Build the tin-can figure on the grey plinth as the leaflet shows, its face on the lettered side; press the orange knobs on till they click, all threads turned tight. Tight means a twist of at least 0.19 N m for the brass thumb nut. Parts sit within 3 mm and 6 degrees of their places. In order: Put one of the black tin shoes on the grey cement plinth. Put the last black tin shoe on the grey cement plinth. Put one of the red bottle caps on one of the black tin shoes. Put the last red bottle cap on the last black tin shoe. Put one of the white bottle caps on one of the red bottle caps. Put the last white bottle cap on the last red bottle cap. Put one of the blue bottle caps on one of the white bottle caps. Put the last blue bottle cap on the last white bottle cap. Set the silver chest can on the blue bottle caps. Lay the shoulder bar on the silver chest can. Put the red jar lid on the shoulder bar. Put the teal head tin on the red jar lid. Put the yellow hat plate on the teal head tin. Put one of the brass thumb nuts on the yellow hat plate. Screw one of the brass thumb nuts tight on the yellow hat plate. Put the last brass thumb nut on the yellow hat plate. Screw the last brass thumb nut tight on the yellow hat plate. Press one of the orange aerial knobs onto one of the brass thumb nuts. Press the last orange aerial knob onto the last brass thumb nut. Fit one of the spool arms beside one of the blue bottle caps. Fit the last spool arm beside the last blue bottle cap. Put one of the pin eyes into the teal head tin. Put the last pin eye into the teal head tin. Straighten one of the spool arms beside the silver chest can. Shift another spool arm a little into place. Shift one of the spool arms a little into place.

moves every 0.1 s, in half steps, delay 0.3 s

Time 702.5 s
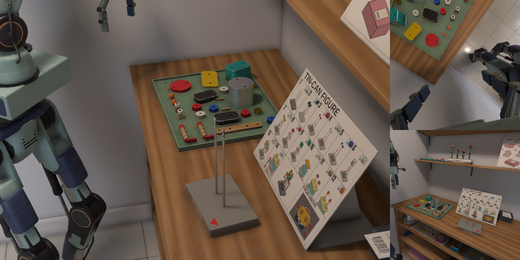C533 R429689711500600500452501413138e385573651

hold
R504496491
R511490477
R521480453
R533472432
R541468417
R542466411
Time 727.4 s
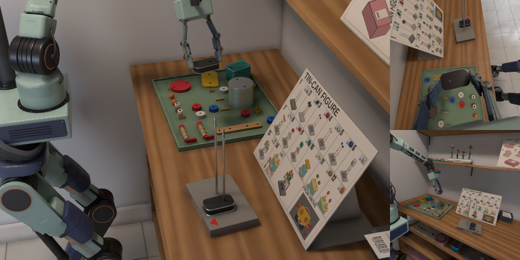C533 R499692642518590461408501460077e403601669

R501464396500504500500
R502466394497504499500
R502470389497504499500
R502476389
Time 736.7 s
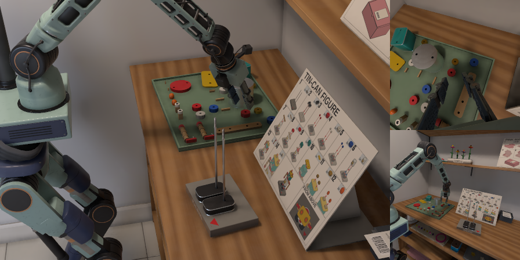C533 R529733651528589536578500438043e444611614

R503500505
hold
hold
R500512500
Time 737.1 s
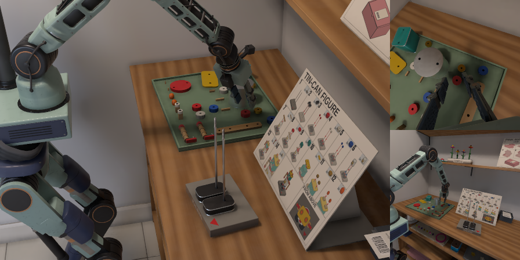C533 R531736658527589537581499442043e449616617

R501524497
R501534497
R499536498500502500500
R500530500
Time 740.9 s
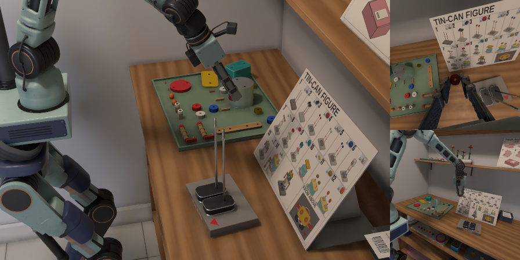C533 R516687586545589513528500404029e412591609

R481470397498524501500
R481476397498522501500
R482482404500516500500
R482488412500510500500
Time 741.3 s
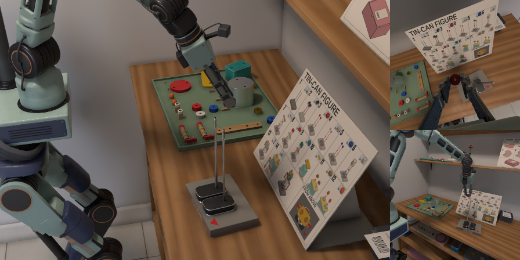C533 R513680567546589506512500401029e410591606

R487500435500506500500
R493510463
R497510486
R500504496497502499500
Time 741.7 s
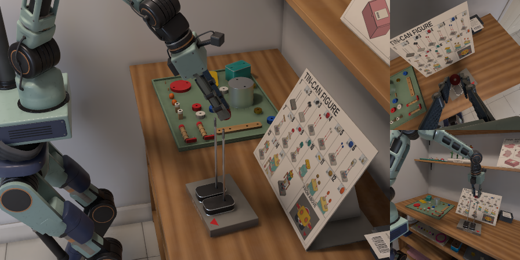C533 R509676546546589500500500400029e412593601

hold
hold
hold
R500504500
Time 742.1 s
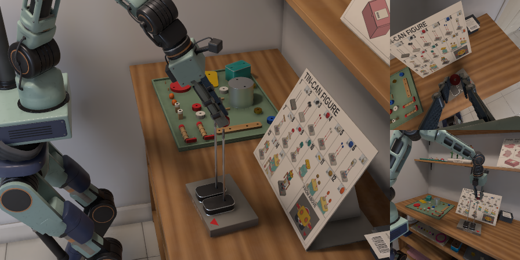C533 R508678541546589499498500400029e413594599

R500508500
R500510500
R500508500
R500508500
R500510500
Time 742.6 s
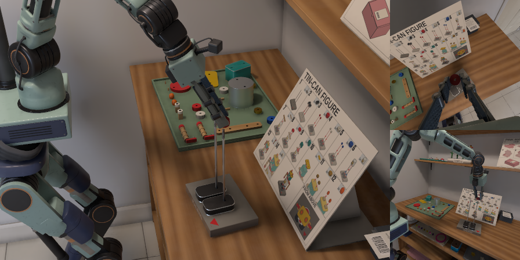C533 R508678541546589498498499400029e413594599

R500510500
R500508500
R500508500
R500510500
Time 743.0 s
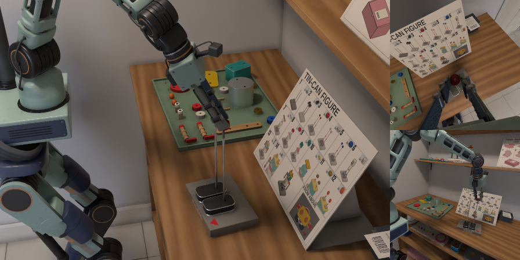C533 R508680541546589499498500400029e413594598

R500510500
R500508500
hold
R500502500
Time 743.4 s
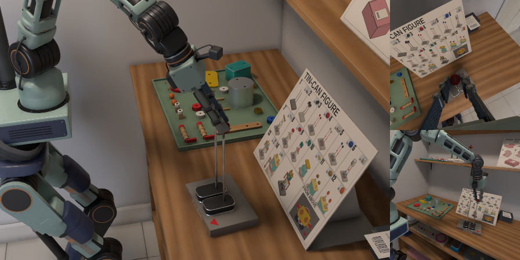C533 R508682541546589499498500400029e413594598

hold
hold
R500516500
R500534500
R500560500
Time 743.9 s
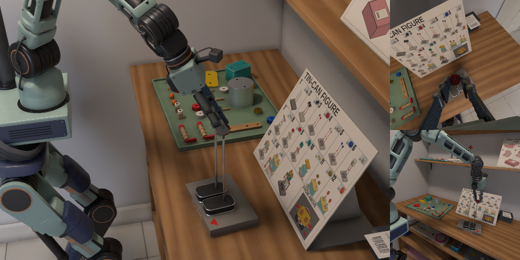C533 R508684541546589499498500400029e414594598

R500574500e523514488
R500584500
R500586500
R498586501
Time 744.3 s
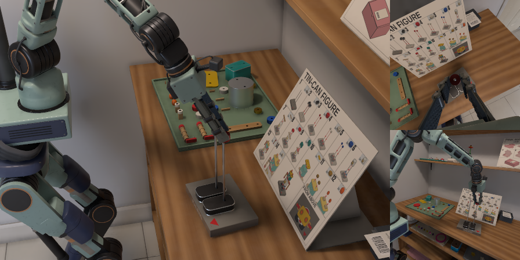C533 R508689541546589498498499400029e415596596

R498588501
R499586503
R500586500
R500580500
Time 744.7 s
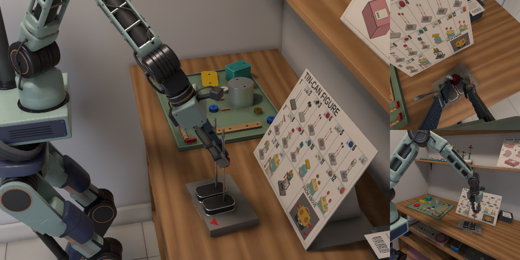C533 R508709541546589499498500400029e421600591

R500568500
R498552501
R499536503500500500513
R498516501
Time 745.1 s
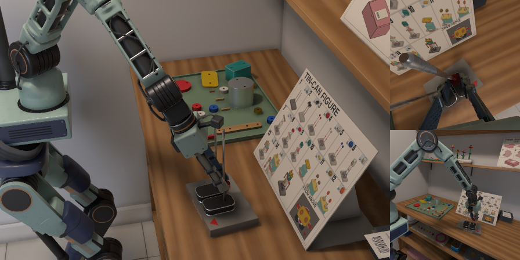C533 R508727541546589499498500400029e426607584

hold
R500500500
hold
hold
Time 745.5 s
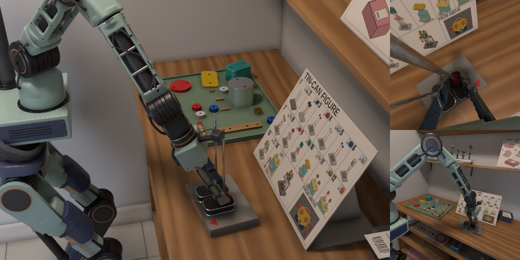C533 R508736541546589498497499400033e427611579

R494486501
R482472500
R465470498502496504500
R451478500502494508500
R438490520504494512500
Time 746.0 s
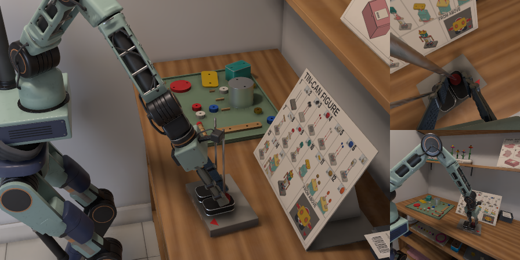C533 R507735541546589498498499400042e427610580

R434494547505490513500
R444494571503484514500
R463494582502478513500
R477496583502472513500
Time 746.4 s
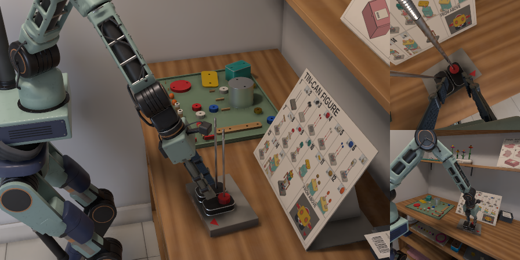C533 R497730543542591501501501400042e422605583

R486498579501468511500
R493498571501466511500
R496496572500464509500
R499496572499464507500
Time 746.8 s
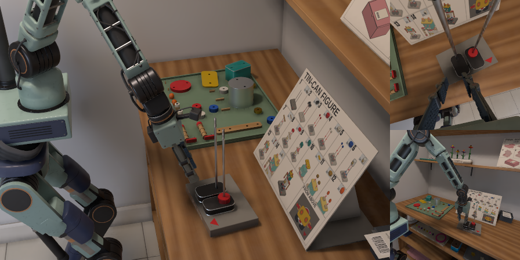C533 R488729559533594508516503401042e419599591

R500498574501462506500
R502498575501462506500
R503498577498464505500
R505498580499464503500
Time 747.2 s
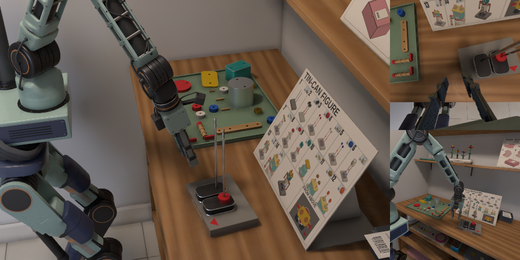C533 R487728575524596515541504409042e419598596

R506500582499462503503
R507500580501464502500
R508500586502462499500
R510500585502464499500
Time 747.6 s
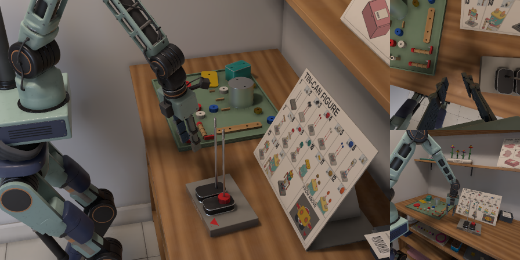C533 R488728592515597519565505424042e421597601

R510502587502462499500
R511502588503464496500
R510504591506464495500e519506520
R511506593509464495500
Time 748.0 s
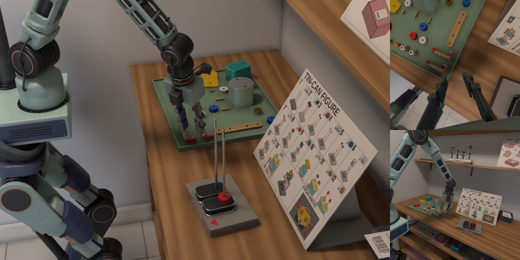C533 R489728610509597523583505445045e424597605

R513506592509464495500
R511508593509466495500
R511510596511466495500
R507512597513466495500
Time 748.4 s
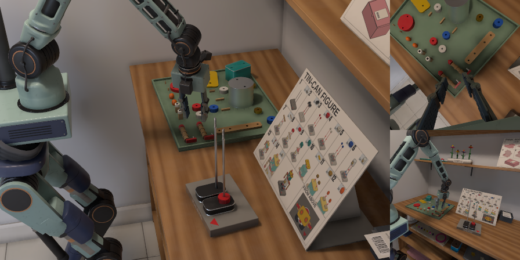C533 R492729630505596528595504470045e428599609

R505514598515470495500
R500520592515478495500
R493522584514486497500
R488520560511496499500
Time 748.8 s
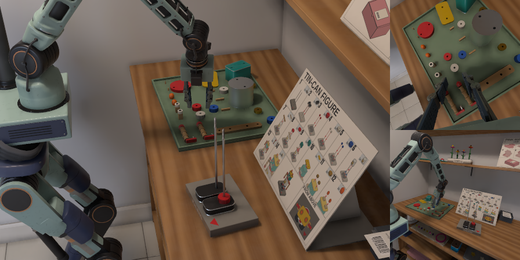C533 R494731651499594535600503496045e435604611

R487514536508500498500
R491508518505502497500
hold
hold
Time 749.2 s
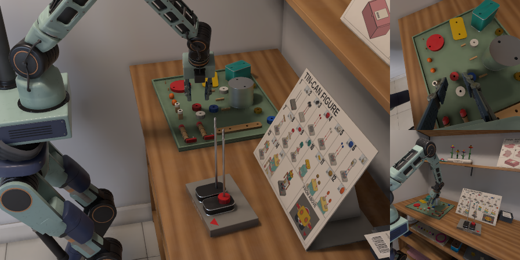C533 R493735668496590543600500507045e442609612

hold
R499512498
R499526498
R499534498
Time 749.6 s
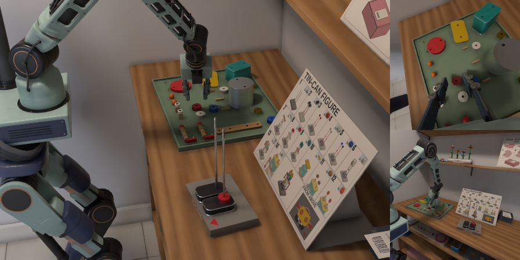C533 R492736670498589545600499507045e442609611

R499534498498500501500
R499528498
R500518500
hold
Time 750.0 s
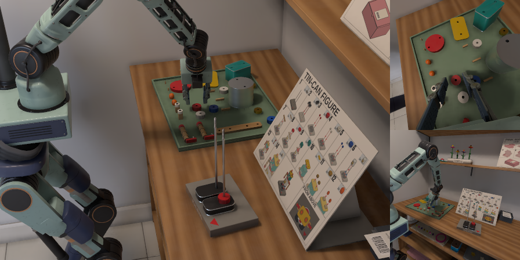C533 R492741670498589546600499507045e445612610

hold
R500500500500500500460
R500500500500500500460
R500500500500500500460
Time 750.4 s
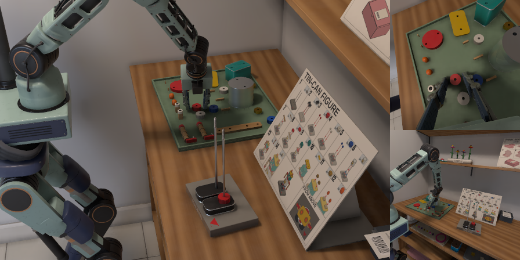C533 R492745670497589545600500507045e447615610

R500500500500500500469
hold
hold
hold
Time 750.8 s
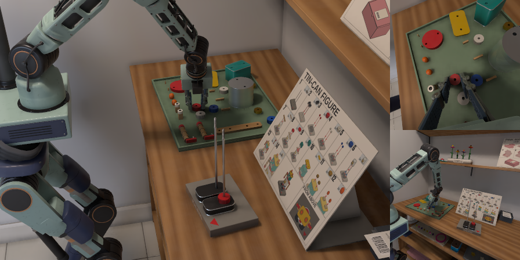C533 R492745670497589545600500507029e447615610

hold
R500482500
R501462497
R502436486500502500500
R503420471500506500500
R504414451500512500500
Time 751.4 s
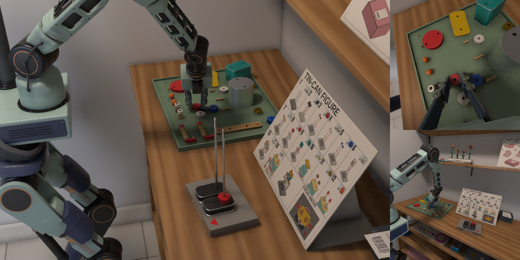C533 R492745670497589545600500507029e446614610

R504420437501516502500
R508428427501520502500
R508432419501524502500
R508438415501524502500
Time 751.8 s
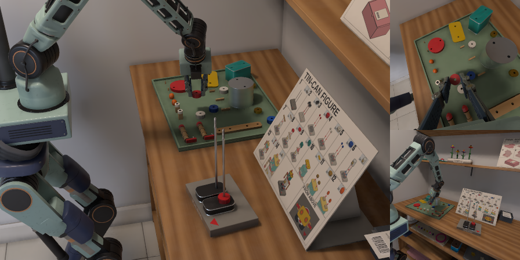C533 R493728664501589545600499501029e435604609

R509442412500524500500
R511444411500524500500
R509446408501524502500
R510450405501526502500
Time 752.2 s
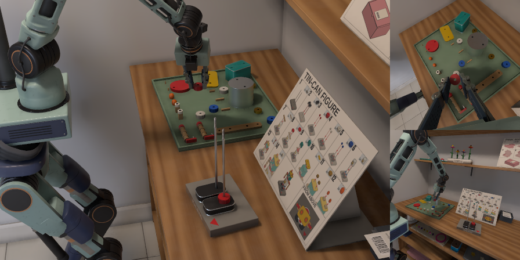C533 R494713647508589545599499485029e421596606

R511452407500524500500
R511454407498524501500
R510456405498524501500
R509458403500524500500
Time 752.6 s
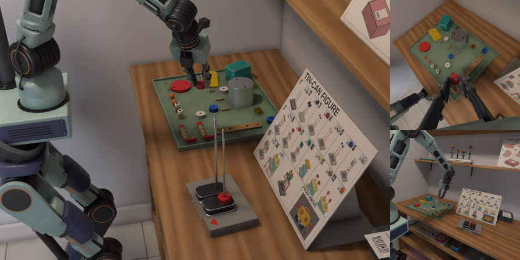C533 R496701627516589543594500466029e412592605

R511460402500524500500
R512462400500526500500
R511464402500524500500
R510466401500524500500
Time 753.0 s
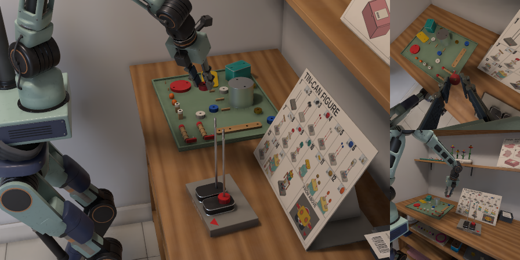C533 R498691606523589539587499450029e407590604

R509468399498524501500
R513470397500524500500
R512474400499522498500
R511480402499518498500
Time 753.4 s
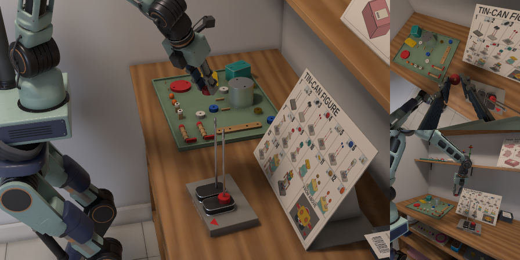C533 R500684588529589535577500437029e407591600

R509488412500512500500
R506502436500506500500
R503512462
R503508483
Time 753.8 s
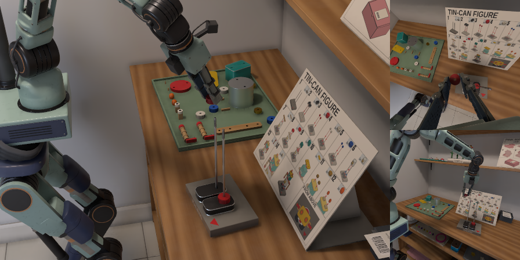C533 R502677563535589529565499424029e410594593

hold
hold
hold
hold
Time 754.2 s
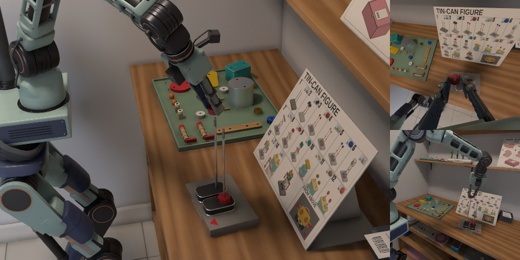C533 R503678553536589529563500422029e413598588

hold
R501504502
R501508502
R501510502
R500508500
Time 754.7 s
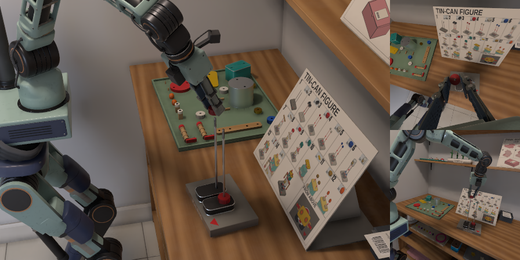C533 R503678553536589528563499422029e413597588

R500508500
R500510500
R500510500
R500510500
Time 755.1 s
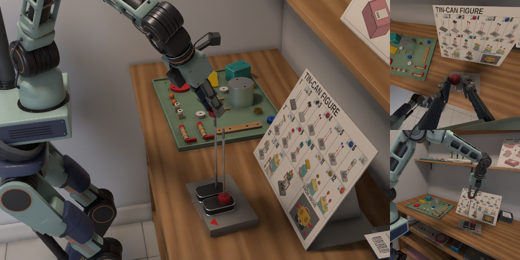C533 R503680553536589528563499422029e413598588

R500508500
R500508500
R500510500
R500510500
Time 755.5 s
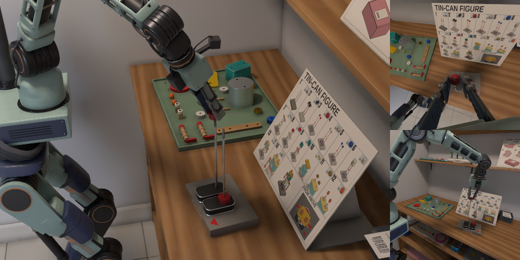C533 R503682553536589528563499422029e413598588

hold
hold
hold
R500516500
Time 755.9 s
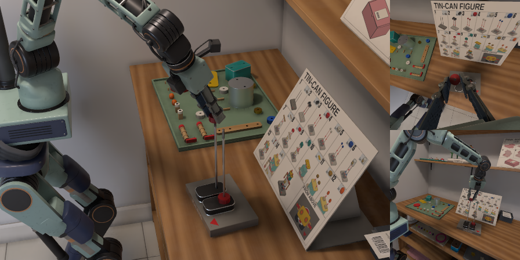C533 R503684553536589529563500422029e413598587

R500536500
R500558500
R500574500
R500586500
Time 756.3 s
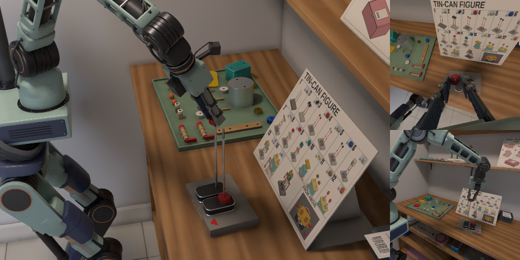C533 R503686553536589528563499422029e414599587

R500584500
R498586501
R498586501
R498586501
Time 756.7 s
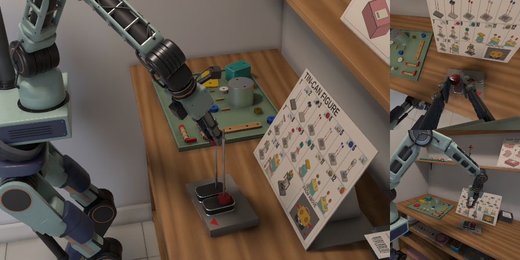C533 R504700553536589529563500422028e417602583

R498586501
R498580501
R498570501
R498554501
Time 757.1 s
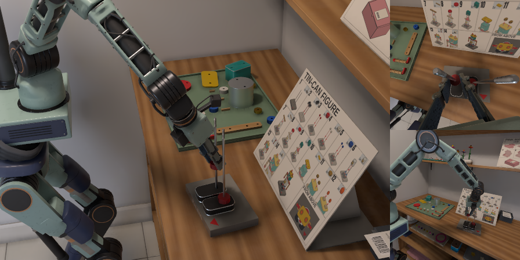C533 R504719553537589528563499422027e421608577

R498536501498500501514
R500518500
hold
hold
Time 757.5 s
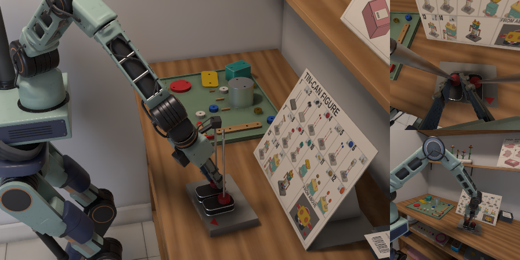C533 R504735553536589528563499422027e424614571

hold
hold
hold
R500500500
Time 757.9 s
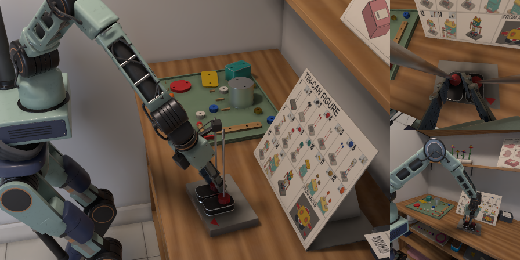C533 R504736553536589528563499422041e425615571

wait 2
R493484495
R484466490
R467444488500498500500
R450432490500494500500
R434430502500488500500
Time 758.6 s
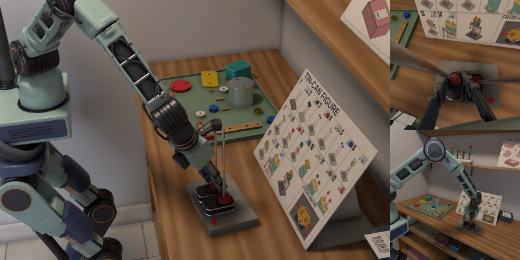C533 R504736553536589528563499422041e425615571

R422436519503482501500
R420452541503478501500
R422464558501476502500
R434476578501474502500
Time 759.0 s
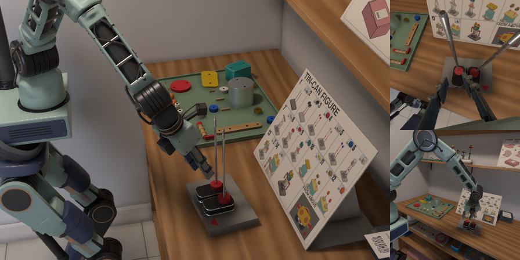C533 R493721552535589529566498425041e415606576

R450486591501474502500
R469500599501474502500
R483508607501472502503
R499514608503474501500
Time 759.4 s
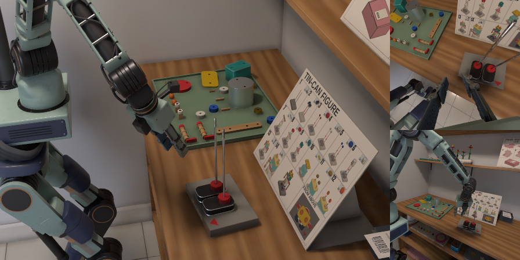C533 R477713564530589534578498437041e405596585

R510518603503476501500
R519522600501474502500
R525524602500474500500
R530526599500476500500
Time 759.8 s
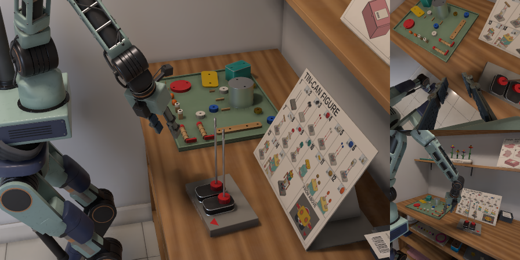C533 R473714586522589539588499453044e403592593

R534526597502476499500
R538528593502476499500
R538528593500476500500
R539528595500474500500
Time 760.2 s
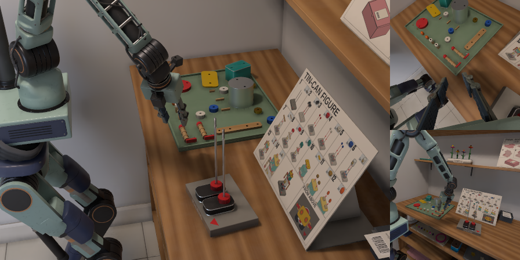C533 R478720608514589543595499470044e410594595

R540530592501476497500
R538534593501478497500
R533534591500480500500
R527532587500484500500e556532534
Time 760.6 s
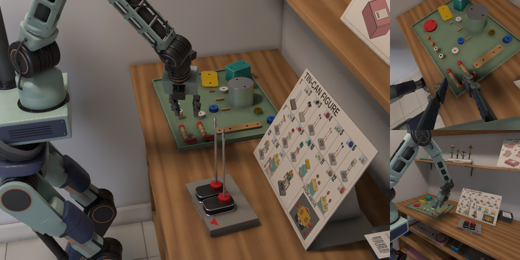C533 R486726628505589545599500489044e423599596

R520530579501490497500e544526534
R512522559501496497500
R504514538
R501506520
